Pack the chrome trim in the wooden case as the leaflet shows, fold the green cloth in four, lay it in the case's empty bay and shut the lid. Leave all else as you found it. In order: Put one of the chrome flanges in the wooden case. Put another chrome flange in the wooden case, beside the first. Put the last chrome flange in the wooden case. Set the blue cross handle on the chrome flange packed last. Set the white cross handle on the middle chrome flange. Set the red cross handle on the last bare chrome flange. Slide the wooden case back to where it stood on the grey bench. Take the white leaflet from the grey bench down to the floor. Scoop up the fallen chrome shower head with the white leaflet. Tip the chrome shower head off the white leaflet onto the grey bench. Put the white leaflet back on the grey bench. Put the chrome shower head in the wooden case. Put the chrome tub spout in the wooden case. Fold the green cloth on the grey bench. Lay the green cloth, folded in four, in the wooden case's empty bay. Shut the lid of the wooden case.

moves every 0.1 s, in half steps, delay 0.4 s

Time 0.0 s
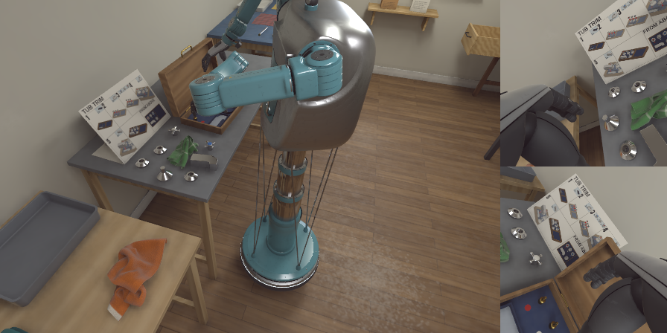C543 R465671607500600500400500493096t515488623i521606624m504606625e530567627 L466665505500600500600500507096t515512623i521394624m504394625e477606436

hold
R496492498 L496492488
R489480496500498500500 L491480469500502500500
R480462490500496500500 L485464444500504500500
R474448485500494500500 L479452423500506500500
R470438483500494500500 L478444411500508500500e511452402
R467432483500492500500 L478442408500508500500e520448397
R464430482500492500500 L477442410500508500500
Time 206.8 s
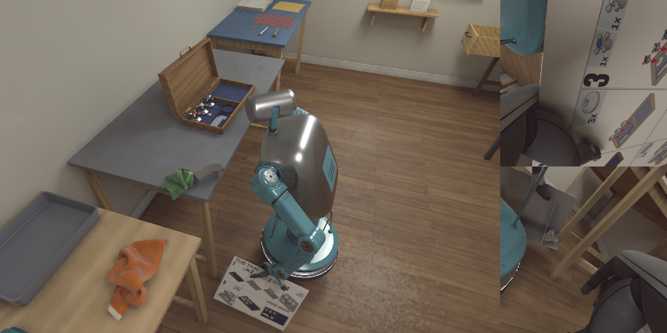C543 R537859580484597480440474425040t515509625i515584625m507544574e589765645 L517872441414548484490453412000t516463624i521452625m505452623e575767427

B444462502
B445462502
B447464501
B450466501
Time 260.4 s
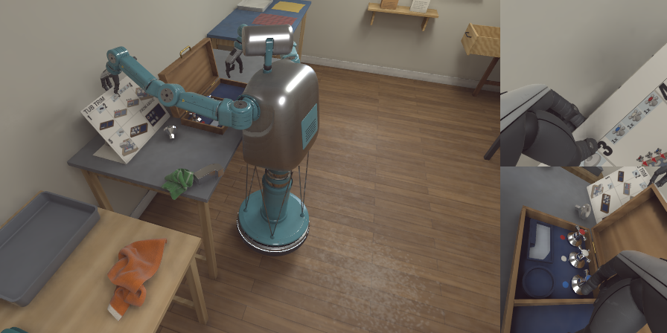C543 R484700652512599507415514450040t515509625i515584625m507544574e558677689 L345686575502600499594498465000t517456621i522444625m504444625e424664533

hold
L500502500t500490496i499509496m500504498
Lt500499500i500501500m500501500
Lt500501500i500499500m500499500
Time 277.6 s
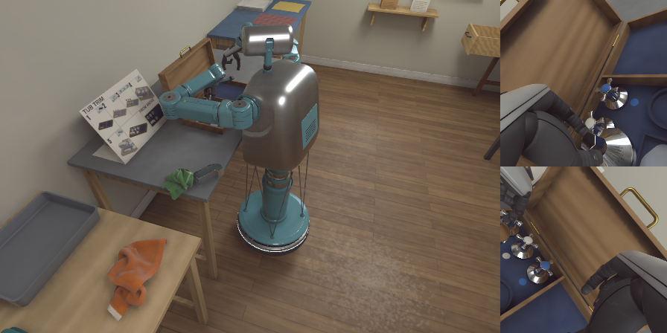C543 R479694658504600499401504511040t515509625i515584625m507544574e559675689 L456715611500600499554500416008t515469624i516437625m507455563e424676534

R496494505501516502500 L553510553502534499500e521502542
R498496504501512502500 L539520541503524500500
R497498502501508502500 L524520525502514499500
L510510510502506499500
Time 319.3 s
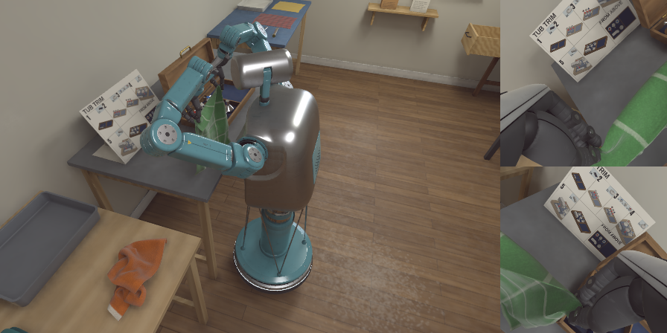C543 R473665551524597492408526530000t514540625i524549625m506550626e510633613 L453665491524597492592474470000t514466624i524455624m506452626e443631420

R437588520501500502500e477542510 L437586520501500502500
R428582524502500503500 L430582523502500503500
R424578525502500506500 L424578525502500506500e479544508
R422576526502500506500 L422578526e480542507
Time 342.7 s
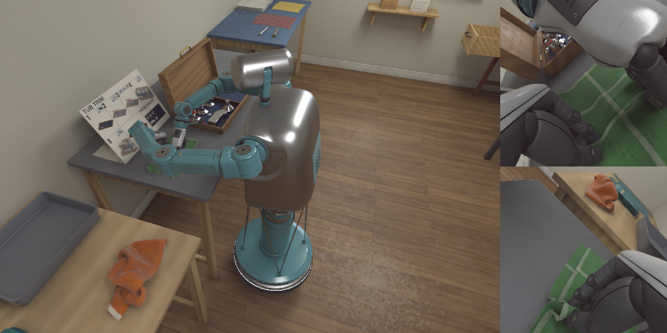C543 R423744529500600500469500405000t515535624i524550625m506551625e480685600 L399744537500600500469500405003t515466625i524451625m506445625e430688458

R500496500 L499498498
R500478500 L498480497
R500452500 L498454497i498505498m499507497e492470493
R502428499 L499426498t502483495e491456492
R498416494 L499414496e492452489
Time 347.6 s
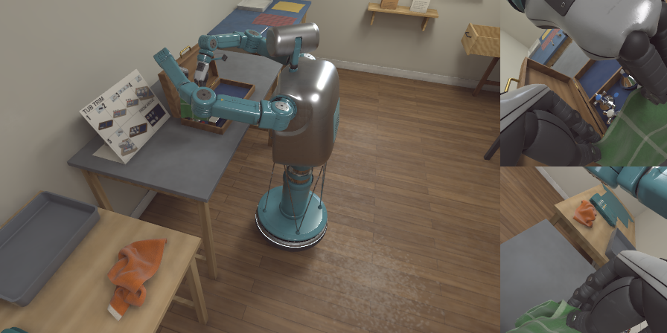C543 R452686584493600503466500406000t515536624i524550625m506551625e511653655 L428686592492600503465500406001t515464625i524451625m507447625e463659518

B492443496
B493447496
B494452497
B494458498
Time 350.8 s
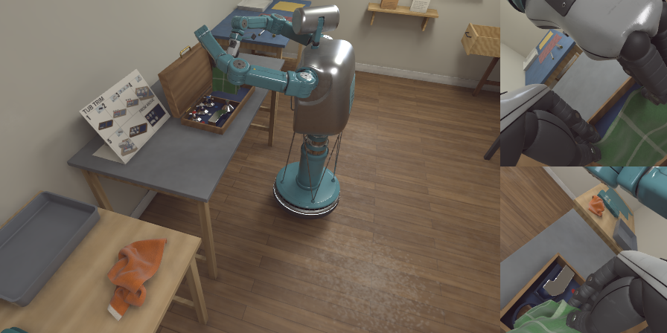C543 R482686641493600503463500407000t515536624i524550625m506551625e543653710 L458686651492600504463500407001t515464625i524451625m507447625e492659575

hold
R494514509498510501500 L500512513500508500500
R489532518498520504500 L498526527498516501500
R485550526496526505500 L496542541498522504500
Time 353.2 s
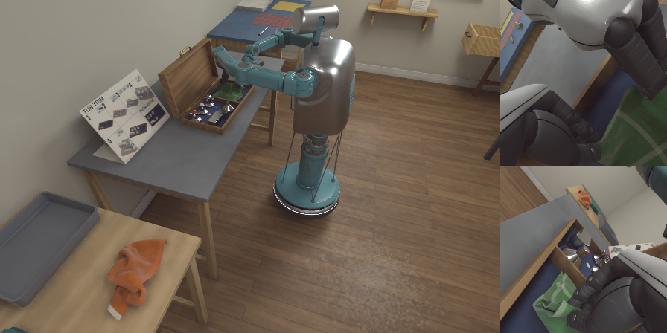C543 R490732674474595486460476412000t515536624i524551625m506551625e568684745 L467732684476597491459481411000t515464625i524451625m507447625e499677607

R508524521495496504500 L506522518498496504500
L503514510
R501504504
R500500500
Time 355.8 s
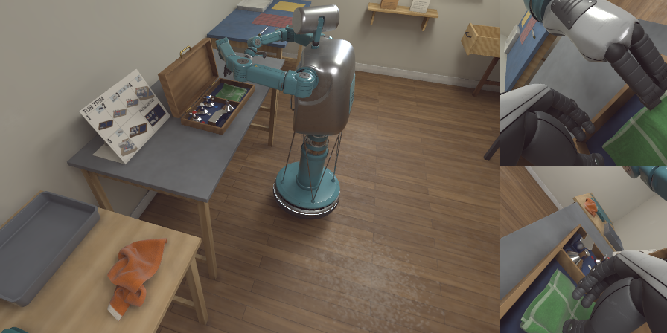C543 R495720683478597488463481409026t515526624i524567625m506568625e573677749 L471715681483598494472489405026t515474624i524433625m506432625e494668595

R486432495490522493500 L510460410504482492500
R488438494489520496500 L511460412504482492500
R489448496492518496500e502470499 L510464420505484494500
R492460499493514498500e502474499 L507472437504486495500
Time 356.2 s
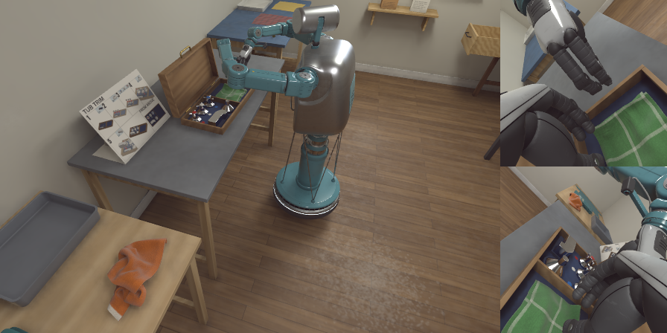C543 R493705682482597485449477417026t515526624i524567625m506568625e572671749 L474706662488599498485496401026t515474624i524433625m506432625e491664571

R494476499496508498500 L505482461502492496500
R498490501 L501492484
hold
R500500500
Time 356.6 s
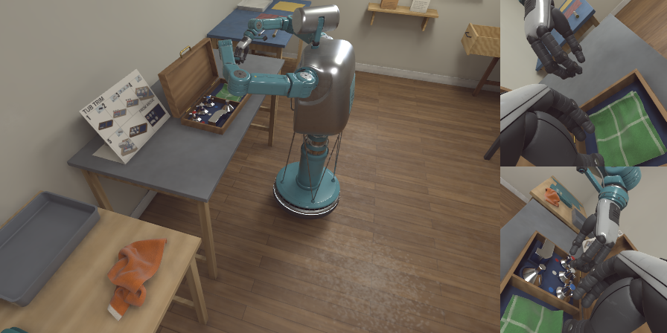C543 R491694681482597481438474426026t515526624i524567625m506568625e572665748 L476699645492600500497500400026t515474624i524433625m506432625e493661553

hold
hold
Rt500496501i500506502m500496498
Rt499484503i497518503m499484486
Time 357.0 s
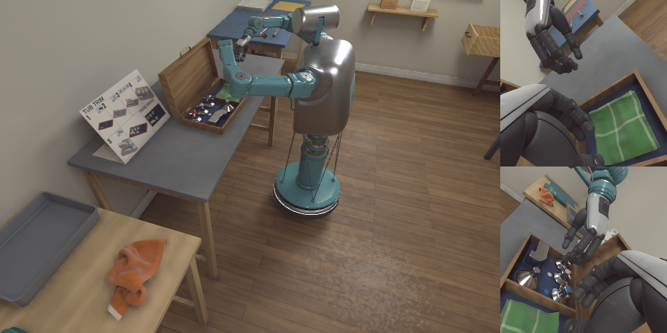C543 R491692681483597481437474427026t515526624i524567625m506568625e572664748 L476698643493600500498500400026t515474624i524433625m506432625e494661551

Rt499471501i495529501m499477469
Rt500468498i492530497m499482457
Rt501476496i494520495m501493466
Rm501498484
Rm501500494
Rm500500497
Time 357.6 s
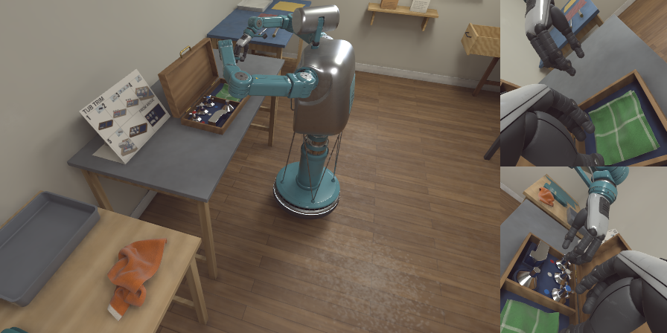C543 R491693681483597481437474427049t514506627i521592628m505547602e572664748 L476698643493600500498500400026t515474624i524433625m506432625e494661551

hold
hold
R493490498498506501500t500505501i499500500 L497502482500494500500
R485480494495514504500t500512501i499494500 L492502463500490500500
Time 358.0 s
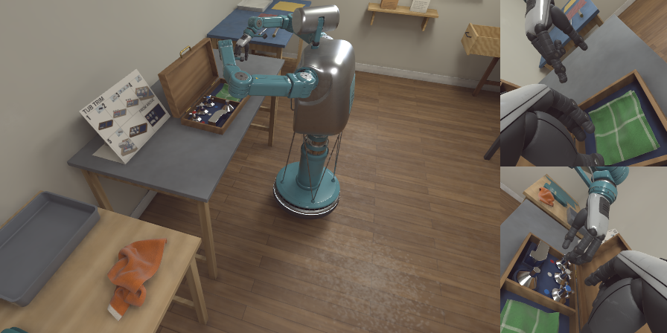C543 R491693681483597481437474427070t515487623i516602625m506543575e572664748 L476698643493600500498500400026t515474624i524433625m506432625e494661551

R478466487493522508500t500517501i500489500 L488502444500486500500
R474458485493528510500t500514501i500489500 L485504434500482497500e524500439
R469452486492532513500t500513500i500490500 L481504429500480497500
R468452484492534513500t500512500i500488500 L483504428502480499500
R464452482491534512500t500511500i500489500 L483504428500480500500
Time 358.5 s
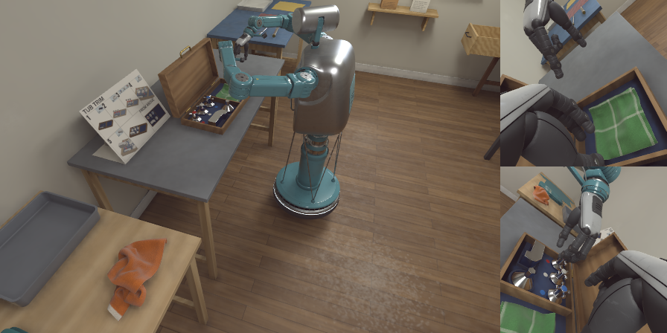C543 R489690680480596480433471432059t515496624i515597626m506543574e572662747 L475698638493600500503500400026t515474624i524433625m506432625e496662545

R464454482490534513500t500511500i500489500 L482504426499480498500
R461458482491534512500t500509500i500488500 L483502428500480497500
R457462483491532512500t500509500i500487500e473474471 L483504428500480497500
R451466482496526511500t500509500i500494500 L483504428499482498500
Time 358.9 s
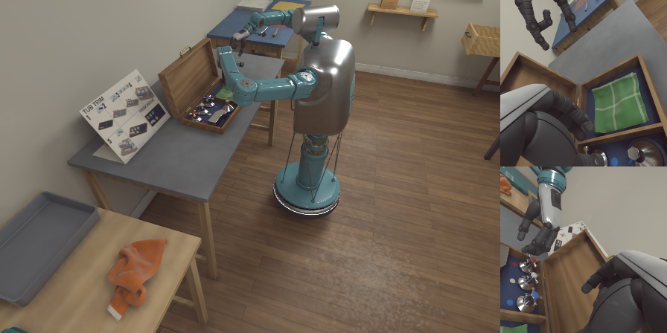C543 R482680677467592481422462450035t515512624i515582626m506543574e570654745 L472699623494600500517501401026t515474624i524433625m506432625e502663532

R448472481497520510500t500508500i500494500 L481504429499482498500
R446478481499518508500t500508498i501489497m500500499 L481504429502480499500
R444484482499516508500t500501500i500497500m500501500 L482504426502480499500
R444484482499516508500t500505499i500494499m500501500 L482504426499480498500
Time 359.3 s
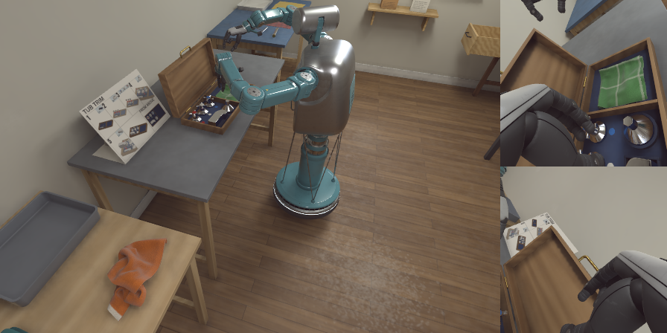C543 R473671673456588485416453472017t515524625i515568626m506543574e564649738 L468699608496600499531501405026t515474624i524433625m506432625e509665522

R442486483499516508500t501515495i502486495m500500498 L483504428499480498500
R442486483499514508500t500501500i500499500m500499500 L481504429502480499500
R443488481500514507500t500495502i499507502 L483504428502480499500
R443486481500516507500e467494443 L483504428499480498500
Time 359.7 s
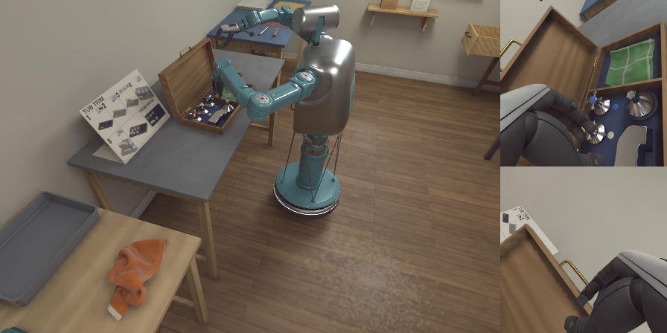C543 R461667669449585490416448483007t515531624i516561625m506544574e556648729 L464700592497600500544501410026t515474624i524433625m506432625e517668514

R443486481499516508500m500500501e469498439 L483504428499480498500
R444486482499516508500e470500437 L483502428500482497500
R444486482499516508500 L483502428502482499500
R444486482500516510500 L483504428500480500500
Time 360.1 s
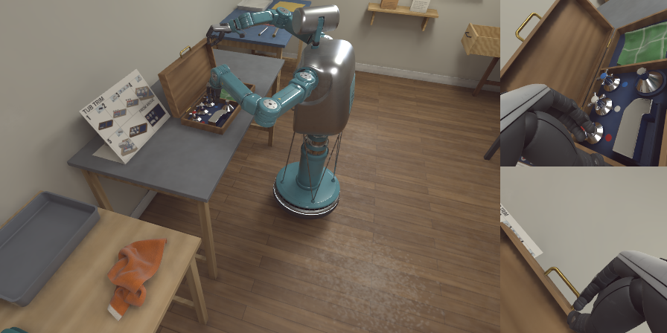C543 R448664666444583495418444492003t516533624i516560625m506543574e548648718 L461701577498600500557501418026t515474624i524433625m506432625e525670508

R447488483499514508500 L481504429499480498500
R456490485500512507500 L485504441499484498500
R467492490501508504500 L489504456500488500500
R482494496500504503500 L493502475
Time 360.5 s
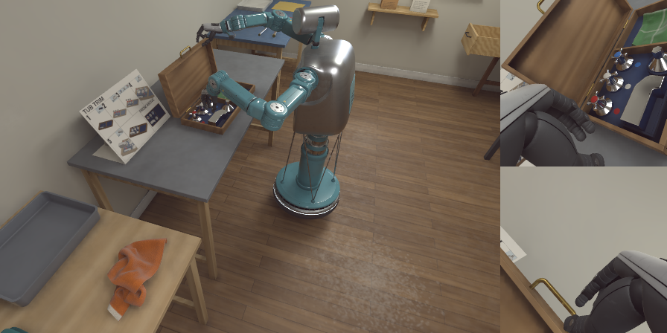C543 R436660662439579501421439502007t516530625i515562626m506543575e542649704 L457702562499600500568501427026t515474624i524433625m506432625e531671504

R494498499500502503500
hold
hold
hold
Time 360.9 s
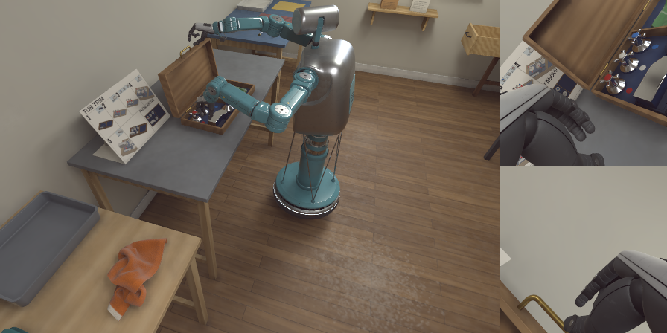C543 R428658660437577506423436508007t516530625i515562626m506543575e539650692 L454703550500600500576500434026t515474624i524433625m506432625e534671503

hold
hold
L501500502
hold
hold
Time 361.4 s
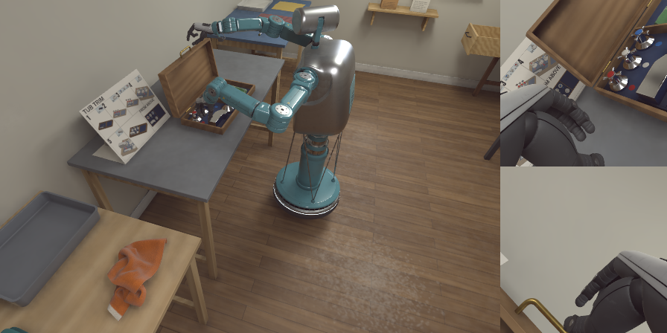C543 R427658660436576506424435508007t516530625i515562626m506543575e539650692 L454703550500600500576500434026t515474624i524433625m506432625e534671503

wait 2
Re496514501
Re490528500
Re489534498
Re489532496
Rt500501500e494528495
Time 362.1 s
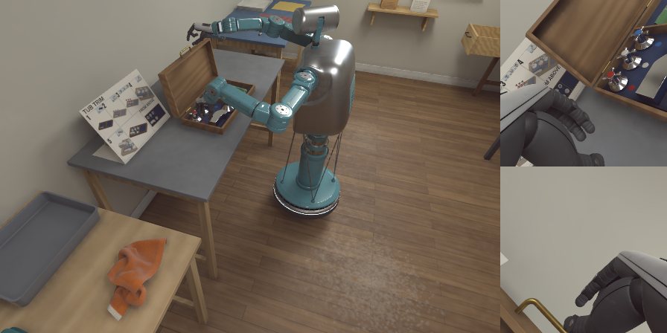C543 R427658660436576506424435508007t516530625i515562626m506543575e538651692 L454703550500600500576500434026t515474624i524433625m506432625e534671503

R496506501500496500500 L500498500
R487516502500492500500
R476528505502484499500e497506500
R469538506502478499500e496508495
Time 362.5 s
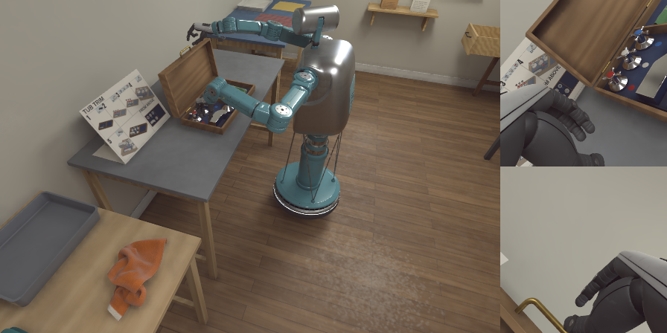C543 R427658660436577506424436508007t516530625i515562626m506543575e537658692 L454703550500600500576500434026t515474624i524433625m506432625e534671503

R468538507500480500500
R470534503498486501500
R476530501
R479526498500498500500
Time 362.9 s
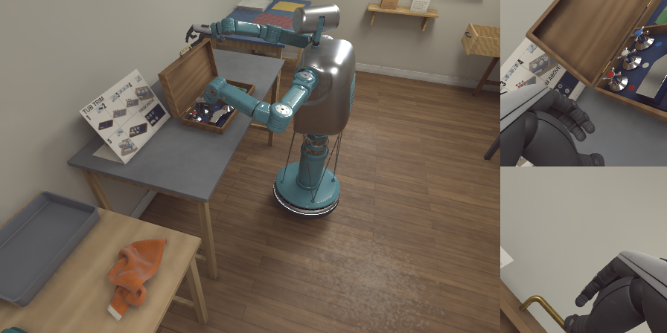C543 R424662660436577501423436501006t516531625i515562626m506543575e536660691 L454703550500600500576500434026t515474624i524433625m506432625e534671503

R484524499
R492516499e506494438
R496510501e506492455
Rt499497500e506498478
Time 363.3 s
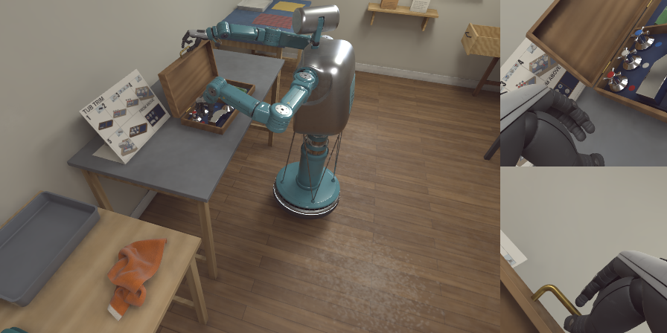C543 R418669661436577496423436495006t516531625i515562626m506543575e535662683 L454702550500600500576500434026t515474624i524433625m506432625e534671503

hold
Rt499496501i500499500
Rt499501501i500494500
Rt500501501
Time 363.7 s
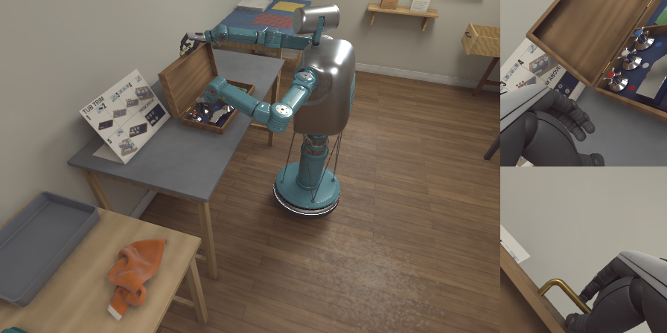C543 R417672660436577495424436495003t516535624i515562626m506543575e536661674 L454702550500600500576500434026t515474624i524433625m506432625e534671503

Rt500502501i501494500
Rt500503501i501494500
R500500500i501494500
Rt500504500i500498499
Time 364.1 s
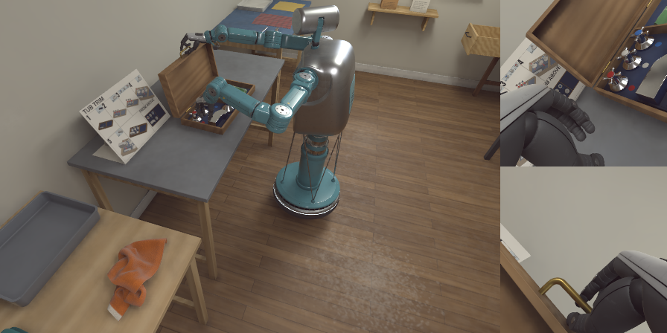C543 R416672660436577495423436495000t515536624i516559626m506543575e536661674 L454702550500600500576500434026t515474624i524433625m506432625e534671503

Rt500504498i501491497m500500499
Rt501511496i502486495m500500497
Rt502517492i504480491
Rt502519492m500500497
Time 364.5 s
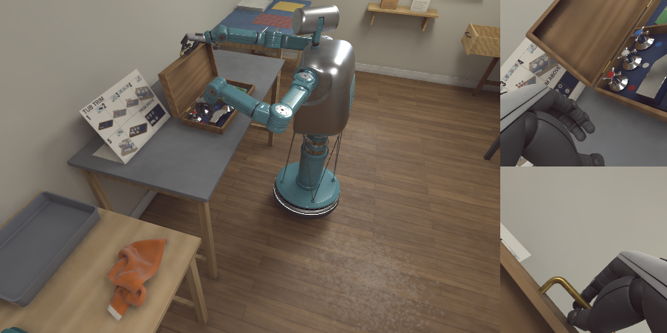C543 R416672661436577496423436495000t515539625i516556627m506543575e536661674 L454702550500600500576500434026t515474624i524433625m506432625e534671503

Rt502520492i504481492m500500497
Rt501516494i503483493m500500497
Rt500509497i502488496m500500497
Rt500508498i502488496m500500497
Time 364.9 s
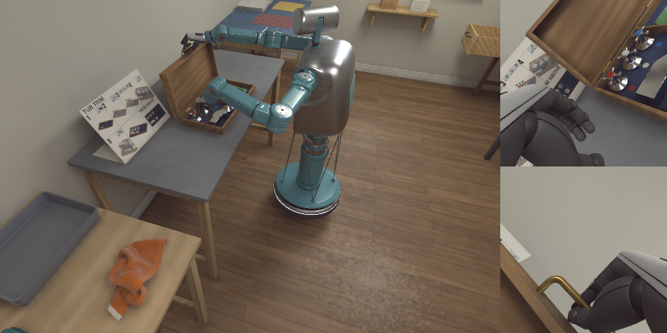C543 R416672661436577496423436495000t516541624i517551625m506543572e536661674 L454702550500600500576500434026t515474624i524433625m506432625e534671503

Rt501511497i502487495m500500497
Rt501514495i503485494m500500497
Rt501516493i503483493m500500497
R500494497t501519492i503481492m500501498e500502513
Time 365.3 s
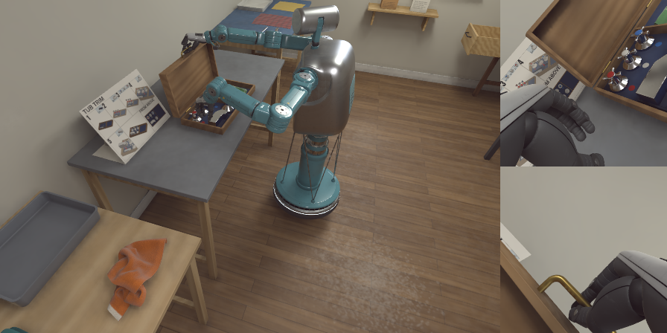C543 R416672661436577496423436495000t516542624i517552626m506543568e536661674 L454702550500600500576500434026t515474624i524433625m506432625e534671503

R505480494501498502500t501520491i502480491m500501498e495508556
R517488490501498502500t501522491m500501499e494510592
R529496488502498499500t502524490i503483492
R542492483500498497500t502524491 L503498500
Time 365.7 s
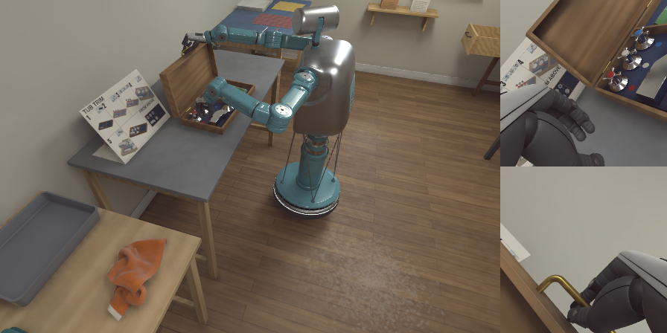C543 R416672661436577496423436495000t517541624i518551625m506544564e536661675 L454702550500600500576500434026t515474624i524433625m506432625e534671503

R561492474501500494500
R579492468501500494500t502522491
R594496462500498493500i503480491e516492568
R600502460500498493500e515494556
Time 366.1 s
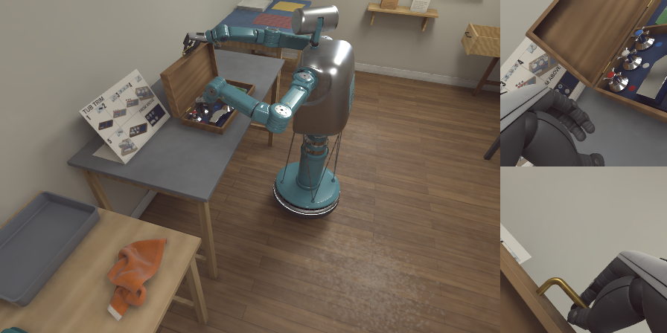C543 R420671659436577496423436494000t516541624i517550625m506545563e536663691 L454702551500600500576500434026t515474624i524433625m506432625e534671503

R601508458501498492500e515494544
R600516460501500492500e511500532
R598526461501500492500e509506526
R597534462501498492500t502521492e505508516
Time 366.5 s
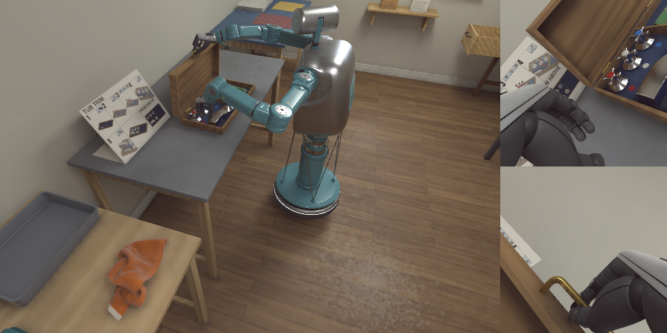C543 R437670652439579496421439494000t516542624i517551625m506545563e539663706 L454702551500600500576500434026t515474624i524433625m506432625e534672503

R592542463501498492500t502521491e503510510
R588550464501500492500e500514503
R583558467501500492500t502521491e496520495
R579566468501500492500e495526494
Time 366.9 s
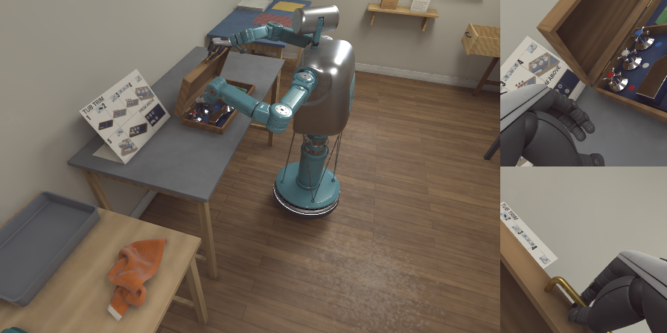C543 R457676645443582496418443494000t516541624i517551625m506545563e541664712 L454703550500600500576500434026t515474624i524433625m506432625e534671503

R573572470501500492500e494532489
R568578471501498492500e494536485
R561584474501498492500e494540485
R553588477501500492500e495546484
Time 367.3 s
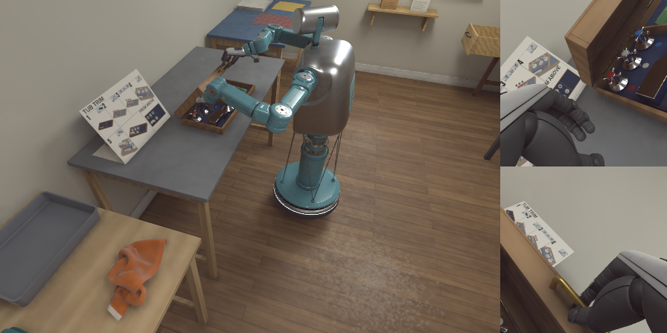C543 R475688638447585496416447494000t516541624i517551625m506545563e540669712 L454702550500600500576500434026t515474624i524433625m506432625e534671503

R544582482501500492500e497544482
R534574485501500492500e499540486
R526562488502498493500e500534487
R520552490e501528492
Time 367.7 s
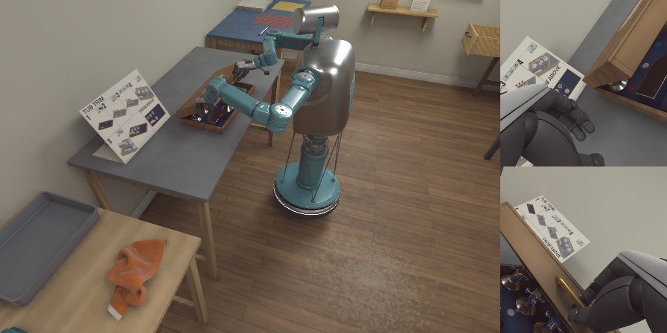C543 R488705633451587496413451494000t516541624i517551625m506545563e539678709 L454703551500600500575500434026t515474624i524433625m506432625e534672503

R515542494502498496500e502522493
R511534494e501518494
R508528494500500497500e501514494
R508526494
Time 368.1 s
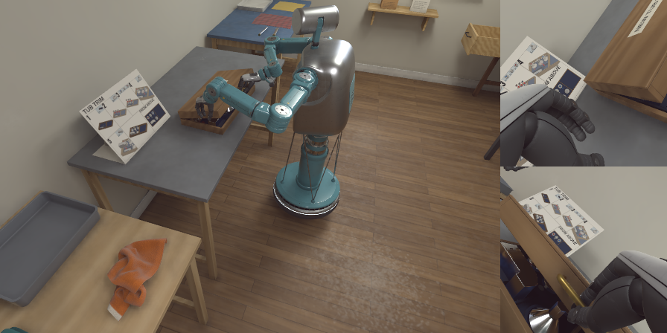C543 R495720630454589497411454494000t516541624i517551625m506545563e539685707 L454702551500600500576500434026t515474624i524433625m506432625e534671503

R506520495500498497500
R505516496
R505512496
R505512496
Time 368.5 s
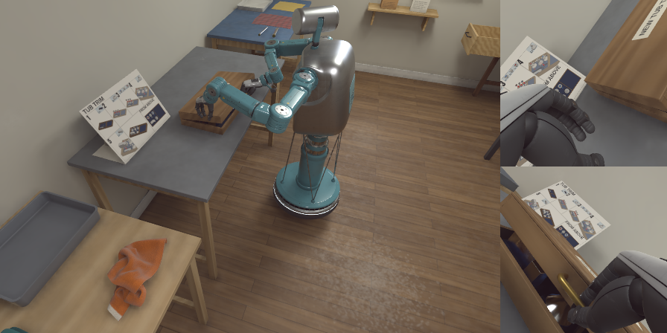C543 R496727630456590497411455494000t516541624i517551625m506545563e540689706 L454702551500600500576500434026t515474624i524433625m506432625e534671503

R505510496503500498500
R503510498
R503508498
R503508498
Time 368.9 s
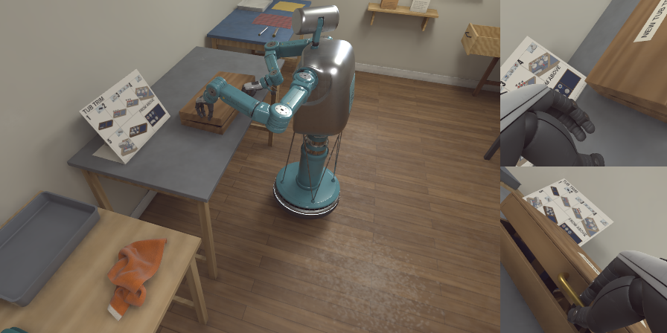C543 R497730630456590496410456494000t516541624i517551625m506545563e540691706 L454703550500600500576500434026t515474624i524433625m506432625e534671503

R502508496500498497500
R502510496
R503508498
hold
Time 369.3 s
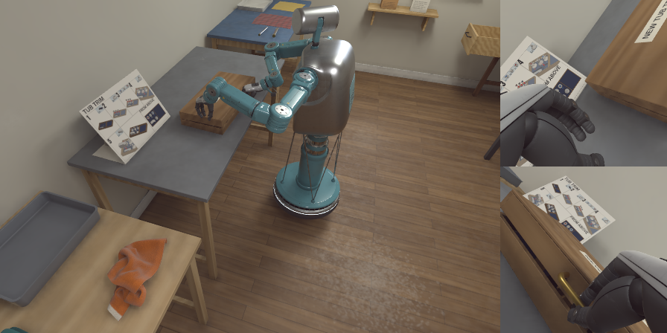C543 R497732630457590497410457494000t516541624i517551625m506545563e540692706 L454702550500600500576500434026t515474624i524433625m506432625e534671503

R503502498
hold
hold
hold
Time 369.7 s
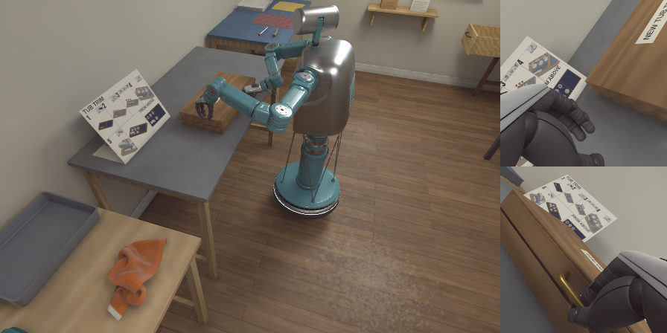C543 R497734629457590497410457494000t516541624i517551625m506545563e541693706 L454702551500600500576500434026t515474624i524433625m506432625e534671503

R503502498t501511496i502490496
R505502496t500499500i500499500
R508500497502498496500i500501500
R508500497t500498500i500501500
R508502497502500496500t500498500i500499499
R509500496501500494500t500497500i500499499
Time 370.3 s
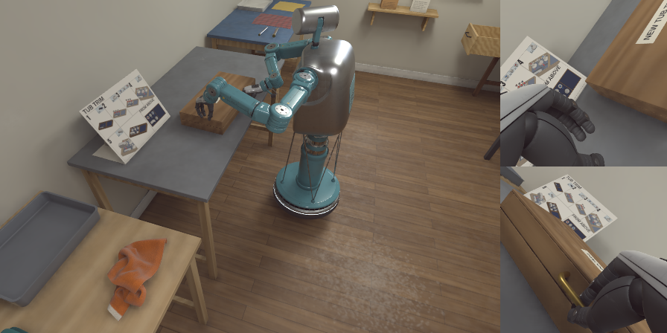C543 R498734629457590497410457494000t516540625i517553626m506545563e541693706 L454702550500600500576500434026t515474624i524433625m506432625e534671503

R512494496501498492500t500492500i499509499m500499504e496488498
R515484496503498490500i499512498m500499507e494482499
R513466500502500489500t499495500i499510496m500499507e494474502
R510452510502500486500t499501500i500502497m500500505
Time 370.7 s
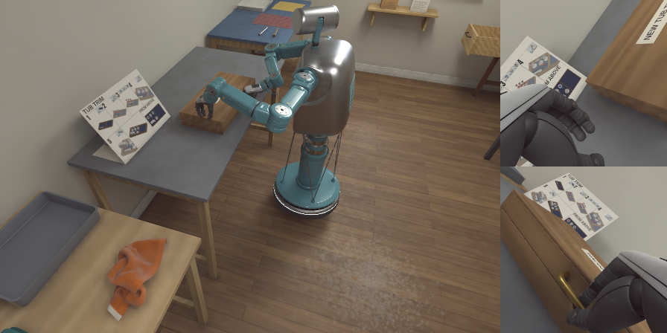C543 R498734629460592497409460494000t516538625i516557627m506545563e541693705 L454703550500600500576500434026t515474624i524433625m506432625e534671503

R503438538502504486500t499497500i500501499m500499503
R501432564500508487500t500491500i500504501m500500502
R499428581500510487500t500485500i500509502m500500502
R498428587500510487500i500508501e526452568
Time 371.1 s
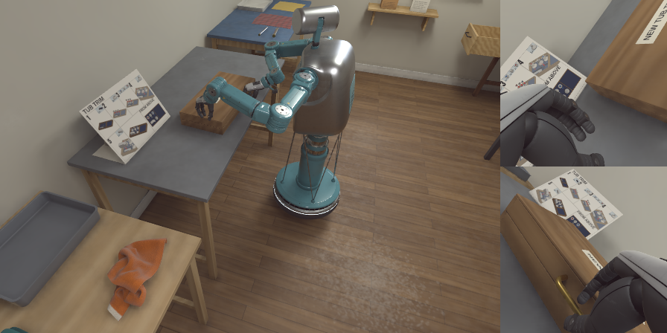C543 R502728630467595498406467493009t515531625i515568624m506543571e540688706 L454702550500600500576500434026t515474624i524433625m506432625e534671503

R496430588500510490500m500500502e532450566
R496430588500512490500
R496432588502512489500
R497434585502510489500
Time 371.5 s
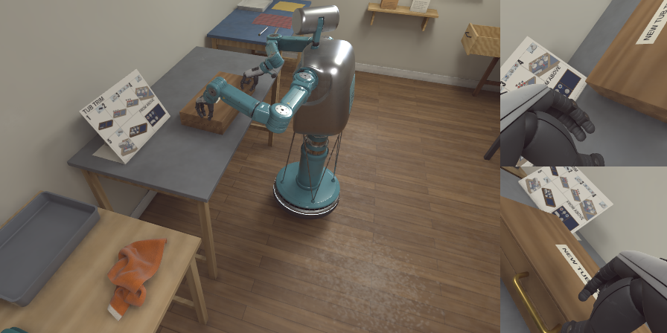C543 R502713645476597500403476499025t515519625i515575625m506543573e544679719 L454702550500600500576500434026t515474624i524433625m506432625e534671503

R496444571501508492500
R498458554500506493500
R499476528
R500492510500502500500
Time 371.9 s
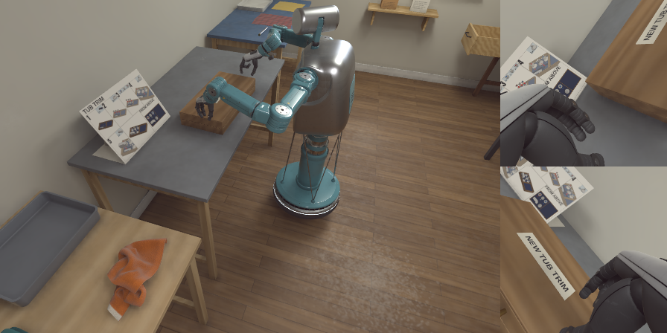C543 R502698664484599502402484507028t515517625i515577625m506543574e552671731 L454702550500600500576500434026t515474624i524433625m506432625e534671503

hold
hold
hold
hold
